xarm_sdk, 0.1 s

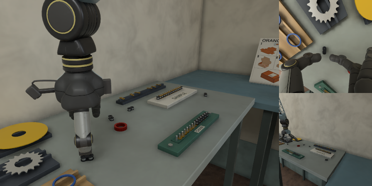R 600 299 905, 5 -3 -100, 83 -55 6, 22, tips 0 -24 158, 30 125 157, 0 22 160, -30 125 157. Camera 221 524 1159, 65 -70 -30, -74 -68 0
arm.set_servo_cartesian([600.0, 298.8, 905.4, 176.7, 0.2, 56.5])
arm.set_gripper_position(125)
arm.move_thumb(0.0, -24.1, 157.5)
arm.move_index(30.3, 124.6, 157.0)
arm.move_middle(0.0, 21.6, 160.4)
arm.move_ring(-30.3, 124.8, 156.8)

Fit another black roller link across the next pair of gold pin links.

arm.set_servo_cartesian([600.6, 299.1, 899.7, 177.0, -0.2, 56.8])
arm.set_gripper_position(124)
arm.move_thumb(0.0, -24.0, 157.6)
arm.move_index(30.3, 124.6, 157.6)
arm.move_middle(0.0, 21.2, 160.3)
arm.move_ring(-30.3, 125.6, 156.5)
